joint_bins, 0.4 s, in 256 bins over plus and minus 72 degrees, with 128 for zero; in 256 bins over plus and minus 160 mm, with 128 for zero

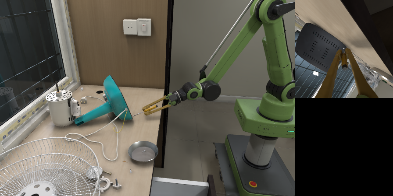R joints 69 29 148 -3 21 -45, 328 -775 45, 30 -88 -36, 53 47 -71, 10. Torso joints 14. Camera 1252 -644 606, -88 -12 -46, -13 99 0

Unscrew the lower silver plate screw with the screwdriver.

127 128 129 126 128 201 0 128
